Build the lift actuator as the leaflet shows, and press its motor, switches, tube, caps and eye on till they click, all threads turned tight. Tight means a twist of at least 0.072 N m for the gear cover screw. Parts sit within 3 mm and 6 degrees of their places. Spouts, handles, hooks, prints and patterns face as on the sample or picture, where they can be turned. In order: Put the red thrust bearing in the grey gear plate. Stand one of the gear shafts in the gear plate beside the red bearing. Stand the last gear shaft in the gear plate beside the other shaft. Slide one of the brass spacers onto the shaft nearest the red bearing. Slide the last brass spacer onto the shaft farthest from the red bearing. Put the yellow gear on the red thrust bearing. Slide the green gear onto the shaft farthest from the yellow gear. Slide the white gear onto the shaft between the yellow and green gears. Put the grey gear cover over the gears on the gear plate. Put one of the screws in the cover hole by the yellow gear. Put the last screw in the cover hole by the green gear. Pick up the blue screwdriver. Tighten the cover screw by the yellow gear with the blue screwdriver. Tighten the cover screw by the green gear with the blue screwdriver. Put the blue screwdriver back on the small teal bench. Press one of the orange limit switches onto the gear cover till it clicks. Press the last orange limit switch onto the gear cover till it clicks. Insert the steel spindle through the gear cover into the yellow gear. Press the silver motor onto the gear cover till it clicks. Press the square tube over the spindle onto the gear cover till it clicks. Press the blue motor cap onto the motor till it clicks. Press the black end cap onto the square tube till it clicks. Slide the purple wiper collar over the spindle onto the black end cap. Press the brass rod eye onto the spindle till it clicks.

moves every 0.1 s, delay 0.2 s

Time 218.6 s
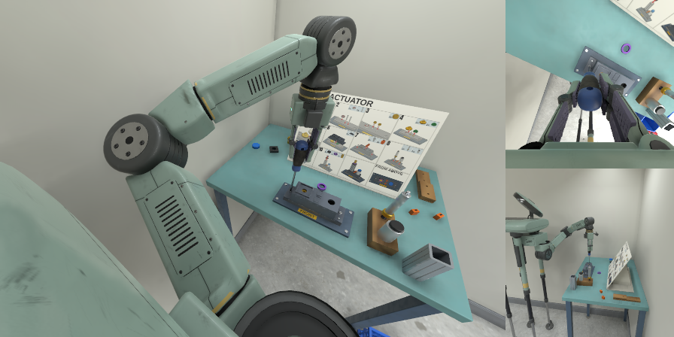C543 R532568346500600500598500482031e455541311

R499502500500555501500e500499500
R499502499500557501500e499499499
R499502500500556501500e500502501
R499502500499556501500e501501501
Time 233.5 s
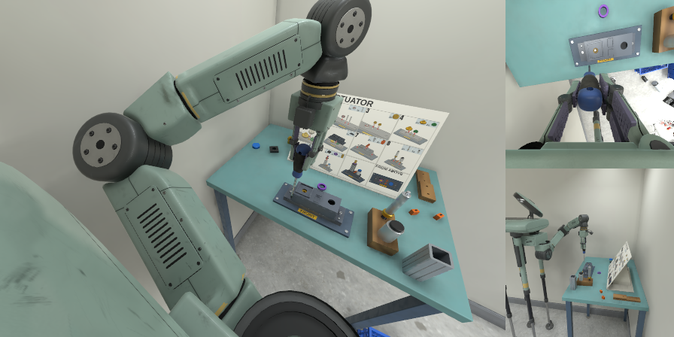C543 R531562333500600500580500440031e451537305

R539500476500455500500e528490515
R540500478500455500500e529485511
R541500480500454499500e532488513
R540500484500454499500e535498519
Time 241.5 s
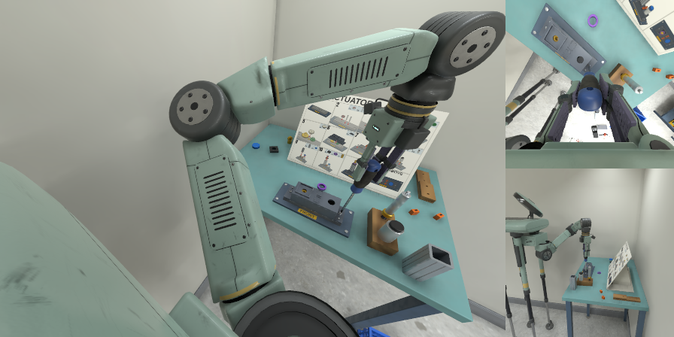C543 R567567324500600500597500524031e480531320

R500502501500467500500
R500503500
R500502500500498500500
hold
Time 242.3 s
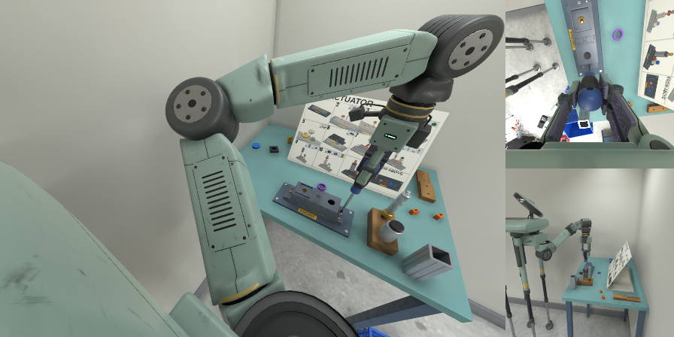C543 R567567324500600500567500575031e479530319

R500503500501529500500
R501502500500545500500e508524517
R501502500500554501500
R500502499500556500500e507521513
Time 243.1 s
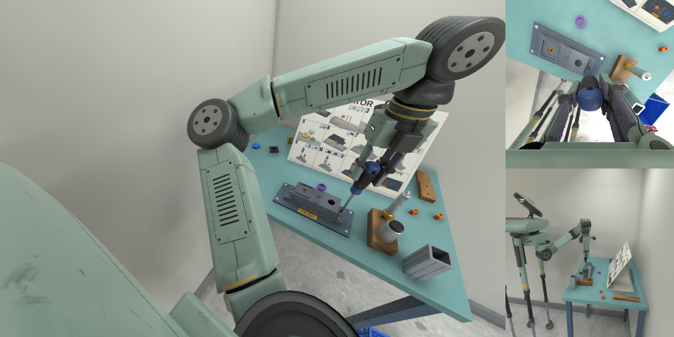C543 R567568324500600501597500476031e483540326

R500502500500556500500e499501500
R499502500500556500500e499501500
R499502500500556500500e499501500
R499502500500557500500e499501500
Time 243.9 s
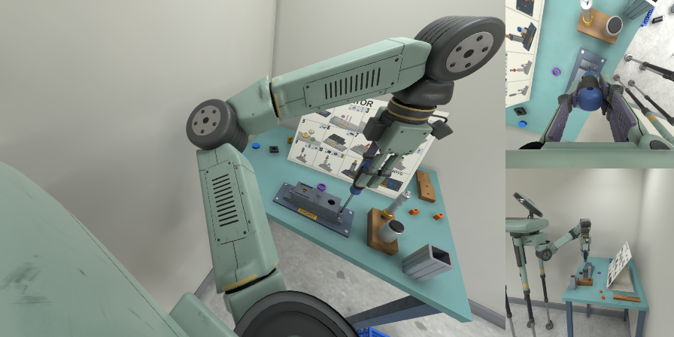C543 R566568324500600501474501404031e483540326

R499502501500556500500e499501500
R500502501500556501500e501502501
R500502501500557501500e500498499
R500502501500557501500e500500500
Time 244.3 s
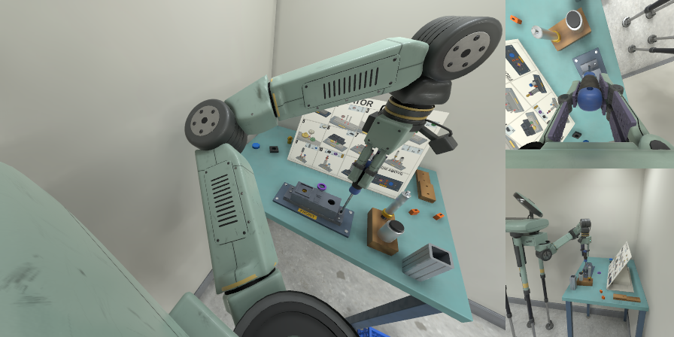C543 R566568324500600500413501451031e482540326

R500502501500556500500e500502501
R500502501500557500500e500500500
R501502501500556500500e501501501
R501502500500553500500e500500500
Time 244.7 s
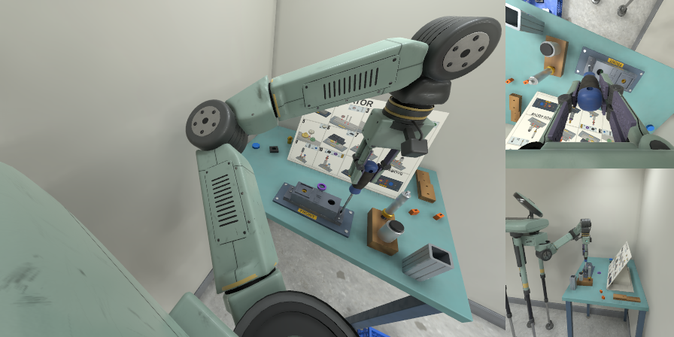C543 R566568324500600500404500529031e482541326

R501502500500535500500
R500502500500513500500
hold
hold
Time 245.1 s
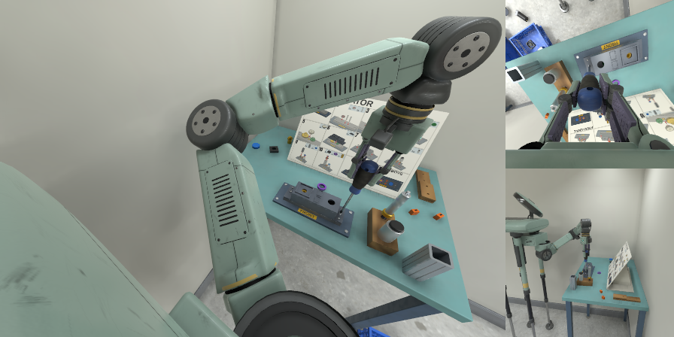C543 R566568324500600500437500578031e482541326

R500499500500494500500
R500496500500485500500
R500496500500469500500e494480488
R499497499500454500500e491474483
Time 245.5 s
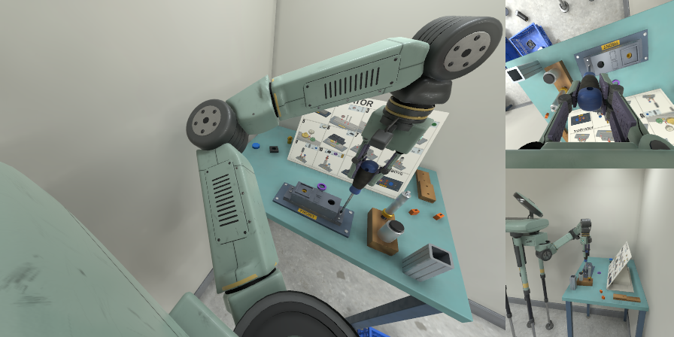C543 R566568324500600500434500575031e482540326

R499498499500447500500e493481487
R500499499500445499500e496492494
R500500500500446499500e498498498
R500500500500445500500e499498499
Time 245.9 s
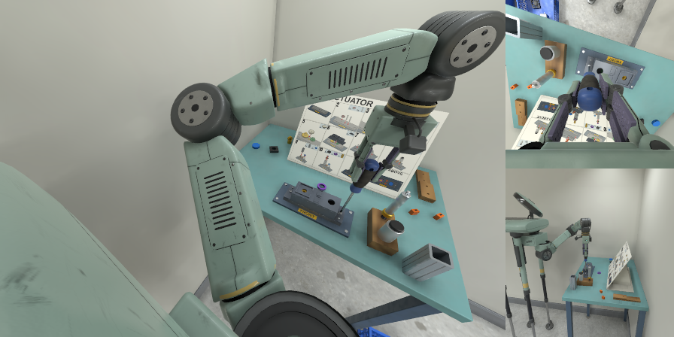C543 R566566324500600500402500519031e480532321

R500500499500445500500e500497498
R501500499500445500500e500498499
R500500499500445500500e501502501
R501500500500444500500e501504503
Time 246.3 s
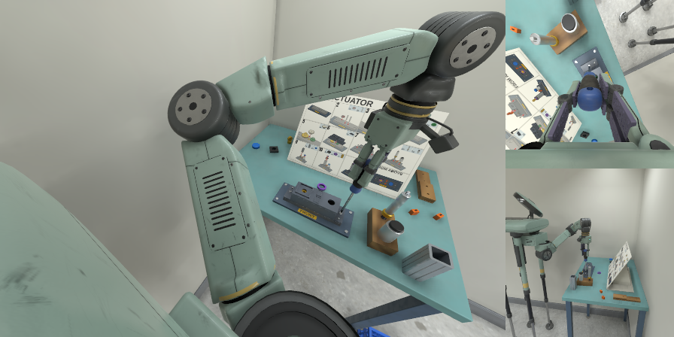C543 R566567324500600500417500444031e479531320

R501500500500445500500e501501501
R501499500500445500500e500499500
R500500499500444500500e500502501
R500500500500444500500e499499499
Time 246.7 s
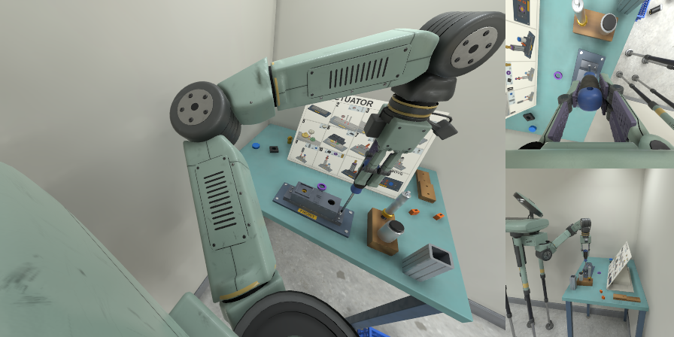C543 R566567324500600500482500402031e480532320

R500500500500445500500e499497498
R501499500500444500500e500499500
R501500500500445500500e501502502
R501500501500445500500e501501501
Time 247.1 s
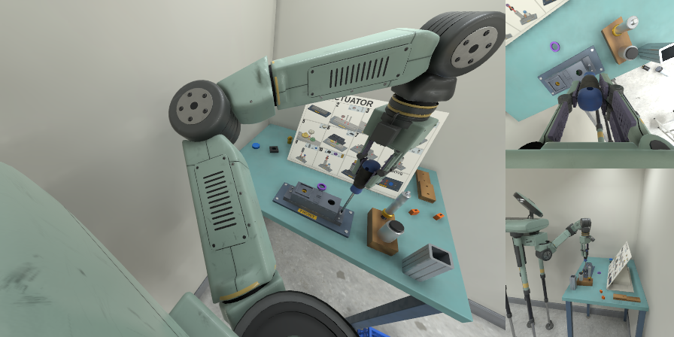C543 R566567324500600500559500419031e480531320

R500500501500445500500e500500500
R500500501500445500500e501502501
R500500501500444500500e500498498
R500500501500444500500e500497498
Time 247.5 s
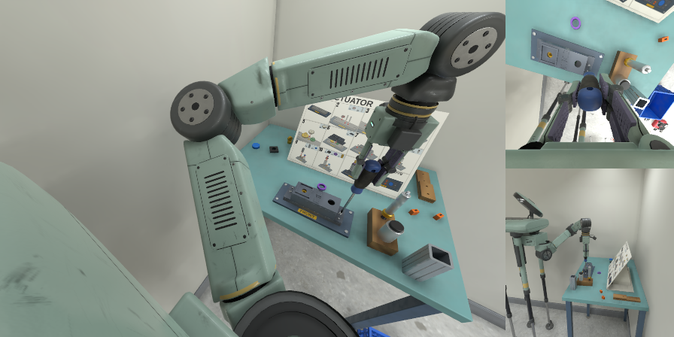C543 R567567324500600500599500484031e480531320

R500499500500444500500e500500500
R500500500500448500500e499496497
R500502500500466500500
R499502500
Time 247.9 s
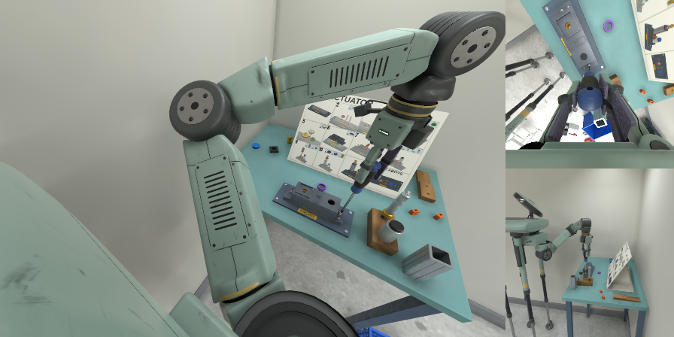C543 R567567324500600500580500560031e480531320

R500502500
R500501501500500500500
hold
R500500500
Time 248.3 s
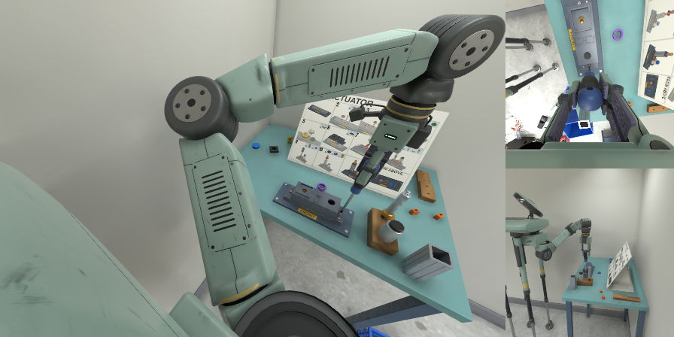C543 R567567324500600500567500575031e479529319

hold
R500502500500505500500
R500503499500512500500
R501502499500529500500
R501502499500545500500e507526518
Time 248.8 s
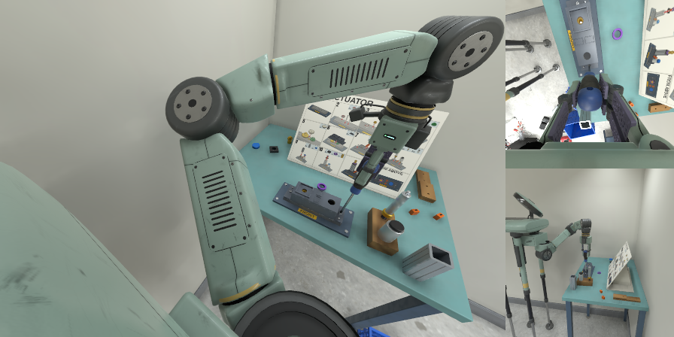C543 R567568325500600500570500571031e480530319

R501502500500554500500
R500502500499556500500e506522513
R500502500499557500500e502511506
R499502499500556499500e499504501
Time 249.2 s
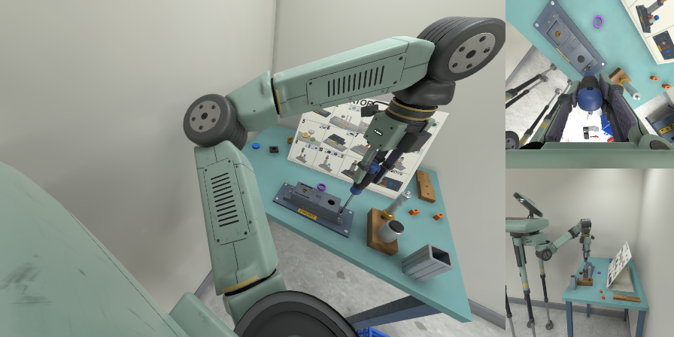C543 R567568324499600501599500516031e482538325

R499502499500557500500e498501500
R500502500499556500500e499501500
R500502500499556500500e499501500
R500502500500556500500e499501500
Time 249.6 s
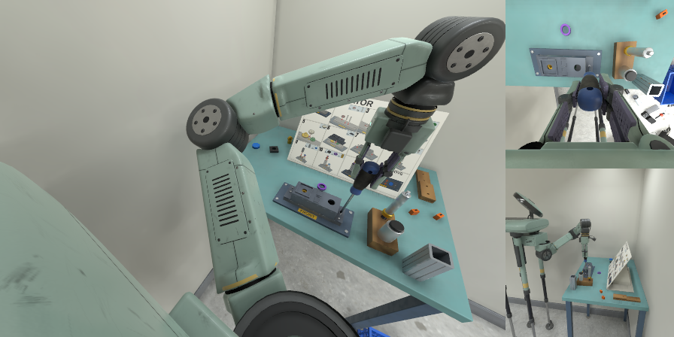C543 R567568324500600501580500440031e483540326

R499502499500557500500e499502501
R499502500500556500500e499502501
R499502500499556500500e499501500
R499502501499556500500e499501500
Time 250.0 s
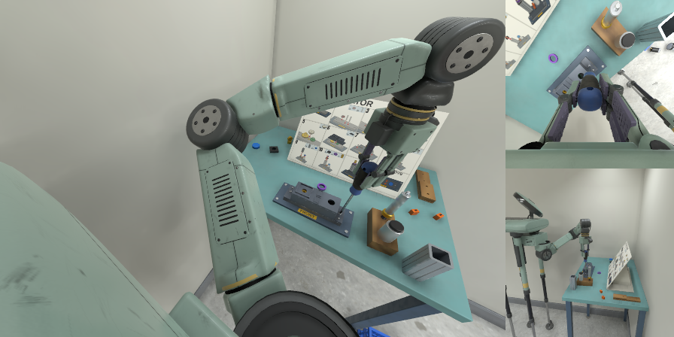C543 R566568324500600501513501401031e483540326

R500502501500555500500e500501500
R500502501500556500500e500501500
R500502501500557500500e500501500
R500502501500557500500e500500500
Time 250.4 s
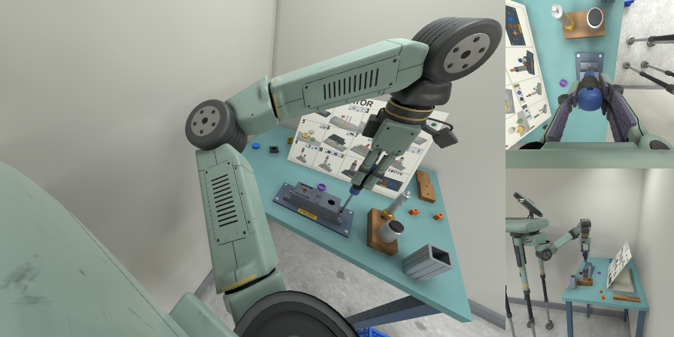C543 R566568324500600500439500421031e482541326

R500502501500557500500e500502501
R500502501500556500500e500502501
R500502501500556500500e500501500
R500502501500556500500e500500500
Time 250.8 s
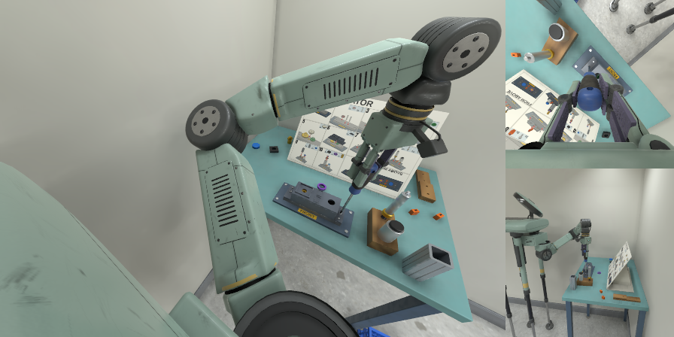C543 R566568324500600500401500490031e482541326

R501502501500556500500e500500500
R501502501500552500500e499498499
R501502500500535500500
hold
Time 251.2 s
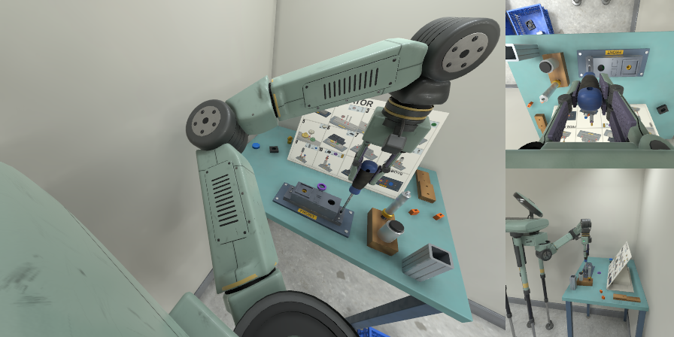C543 R566568324500600500417500556031e482541326

hold
hold
R500499500500494500500
R500497500500486500500
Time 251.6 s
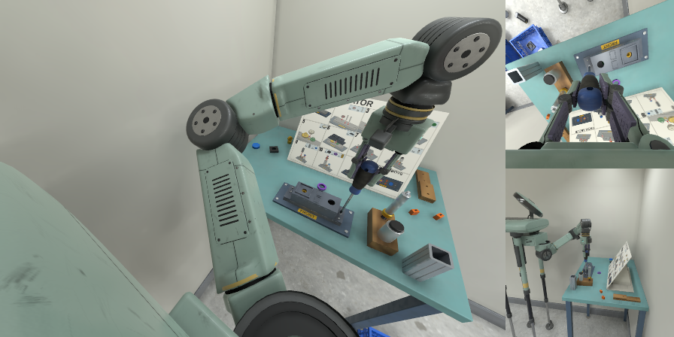C543 R566568324500600500438500578031e483540326

R500496500500470499500e493482489
R499497499500454499500e491474483
R499498499500446500500e493480486
R500499499500444500500e498491493
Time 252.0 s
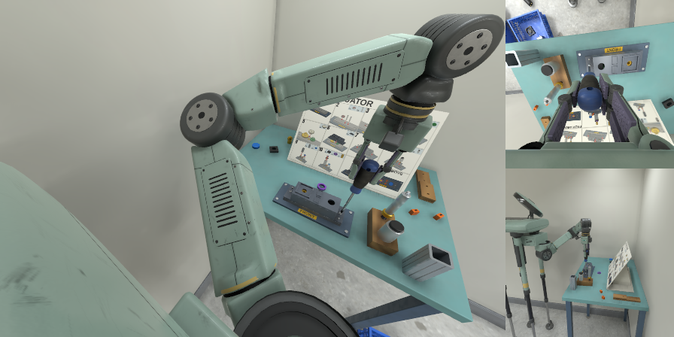C543 R566567324500600500417500556031e481537324

R500500500500445500500e500498499
R500500500500446500500e500502502
R500500499500445500500e501503502
R500500499500445500500e499498498
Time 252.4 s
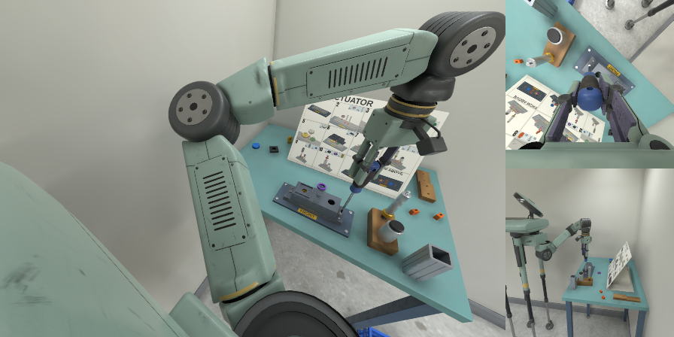C543 R566567324500600500402500479031e480532320

R500500499500445500500e499497498
R500499499500444500500e500500500
R501500500500445500500e501501501
R501500500500445500500e500500500
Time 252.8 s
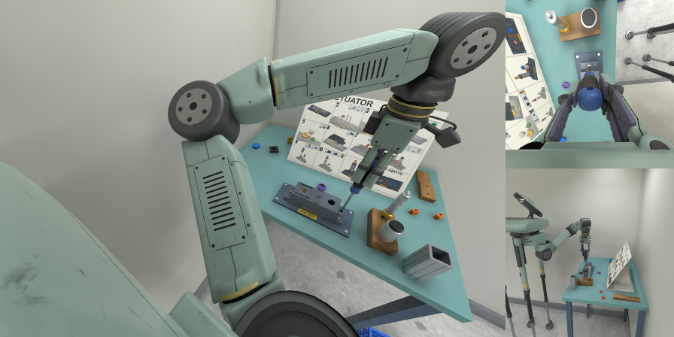C543 R566567324500600500446500416031e480531320

R501500500500444500500e501501501
R501500500501445500500e501503502
R501500501500445500500e501501501
R500500500500445500500e500499500
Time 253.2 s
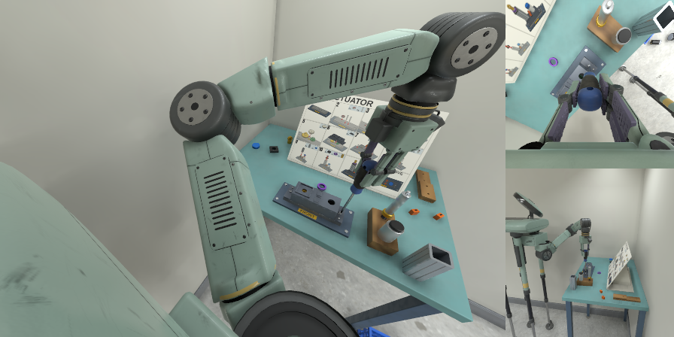C543 R567567324500600500523500403031e480531320

R500500500500445500500e499499499
R500500500500445500500e499498499
R501500501500444500500e500499499
R501499501500445500500e501501501
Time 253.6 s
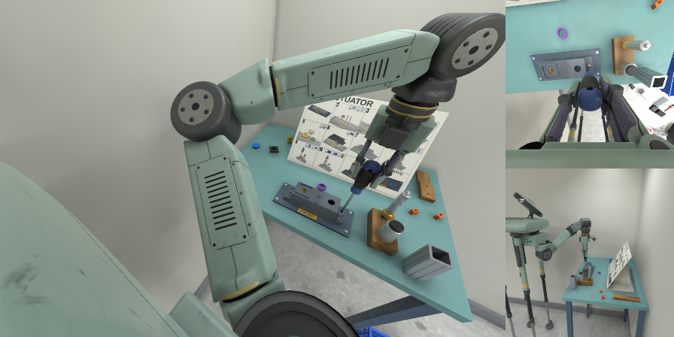C543 R567567324500600500585500448031e480531320

R500500501501444500500e501504502
R500499501500444500500e499498499
R500500500500445500500e499498499
R500500500500447500500e498493495
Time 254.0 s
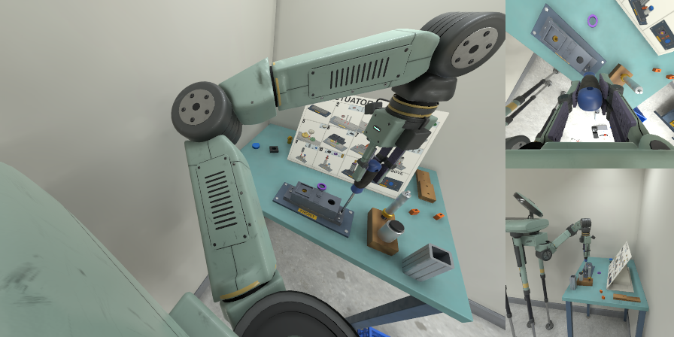C543 R567567324500600500597500524031e480532321

R500502500500467500500
R499502500
R500502500500498500500
hold
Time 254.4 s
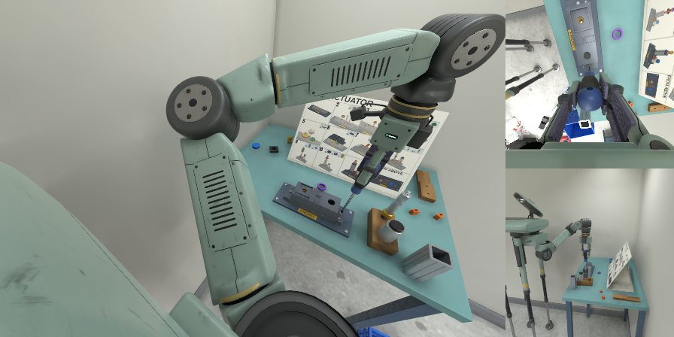C543 R567567324500600500567500575031e480529319

hold
hold
R500502500500505499500
R500504500500512499500
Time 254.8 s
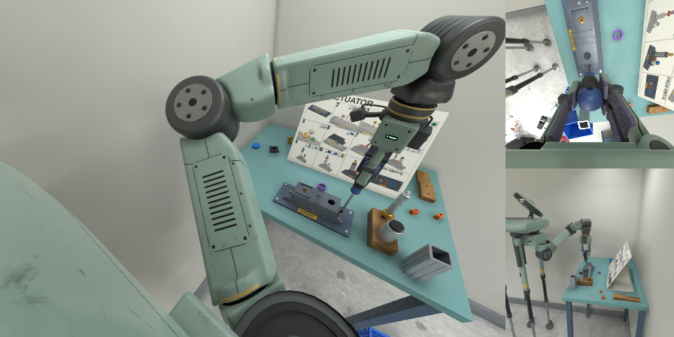C543 R567568324500600500566500575031e480529319

R500504500499529500500
R500503500499546500500
R500503500499555500500e508531520
R500503500499556499500e506523514
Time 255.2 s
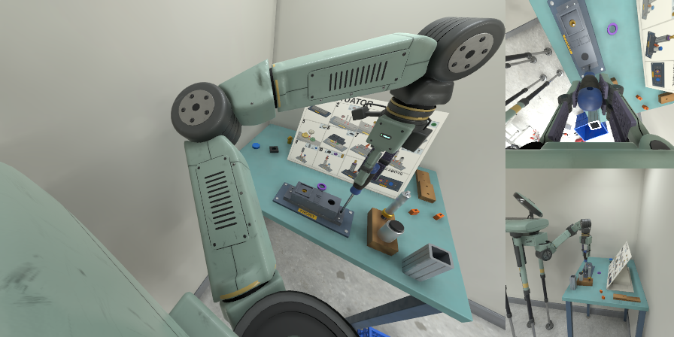C543 R567568324500600501585500553031e480532321

R500503500499556500500e503515508
R500503499500556500500e500506502
R500503499500556500500e497500499
R499503500499556500500e498503501
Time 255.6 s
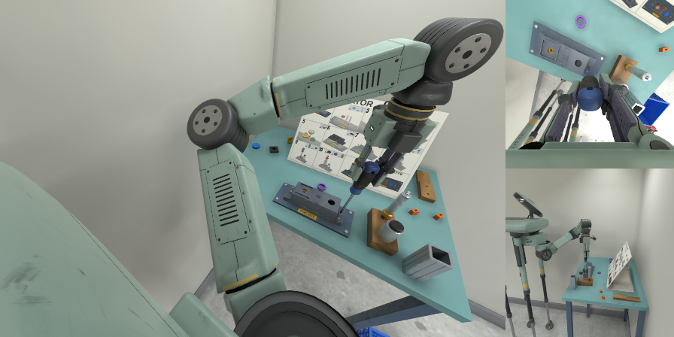C543 R567568324500600500597500476031e483540326

R499503500499556500500e498503501
R500503500499557500500e498501500
R500503500500556500500e499503501
R499503500500556500500e499503501
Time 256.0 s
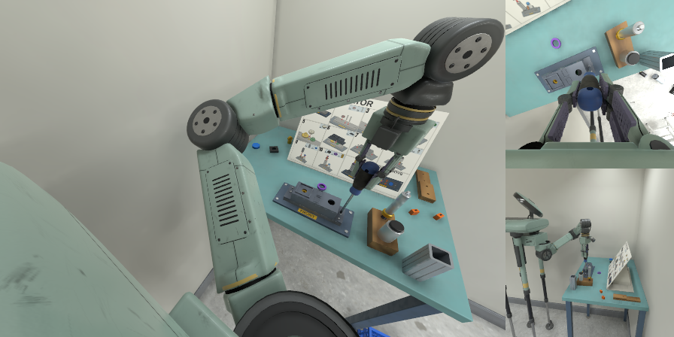C543 R567568324500600500551500414031e483541326

R499503501499556500500e498500499
R499503501499556500500e497500499
R500503501500555500500e499500500
R500503500500556500500e499501500
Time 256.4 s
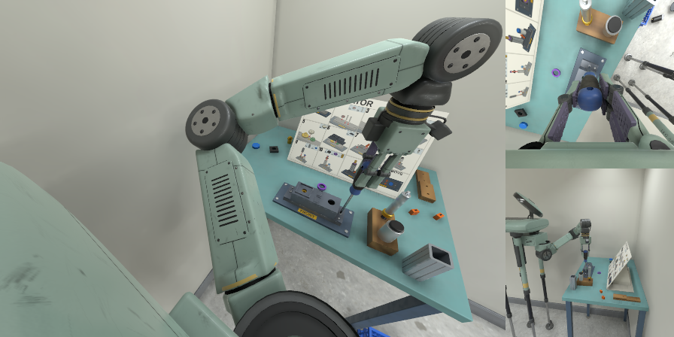C543 R566568324500600500473500404031e482540326

R500503501500556500500e499501500
R500503501500557500500e499502500
R500503501500555500500e499502501
R500503501500557500500e500502501
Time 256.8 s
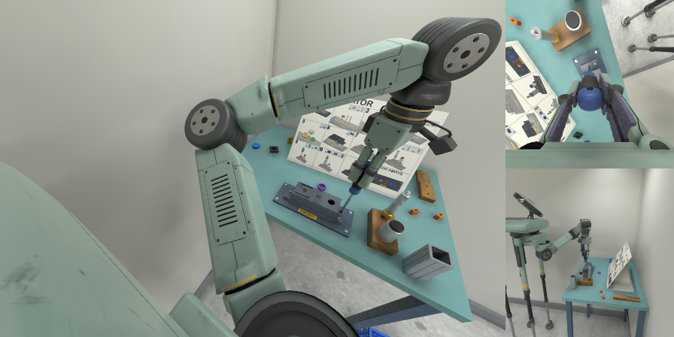C543 R566568324500600500412500452031e482540326

R500503501500556500500e500502501
R501503501500556500500e500501500
R501503501500557500500e500501500
R501503501500554500500e499499499
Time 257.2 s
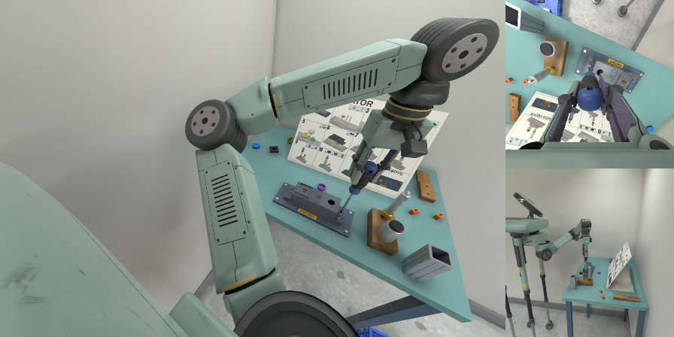C543 R566568324500600500404500528031e482541326

R500503501500535500500
hold
hold
hold
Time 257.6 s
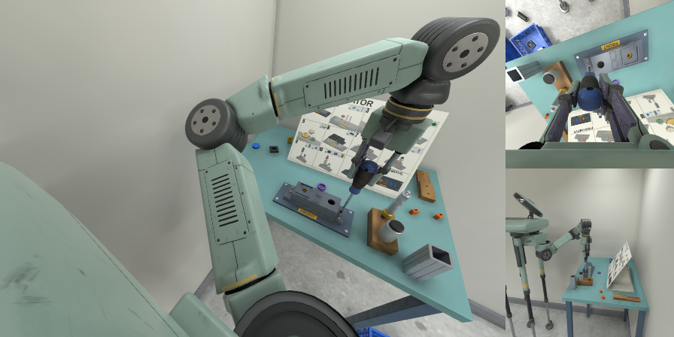C543 R566568325500600500437500578031e482540326

R500500500500495500500
R500497500500486500500
R500496500500469500500e494480488
R500496500500454500500e491473483
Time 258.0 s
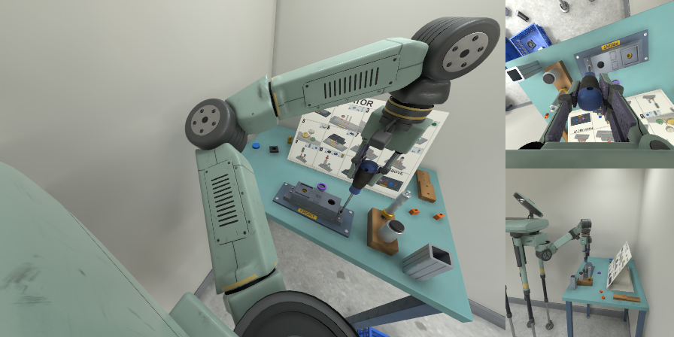C543 R566568324500600500434500575031e482540326

R499498500500446500500e493479486
R500500499500445500500e496491494
R500501499500445500500e498499499
R500500499500444500500e500502501
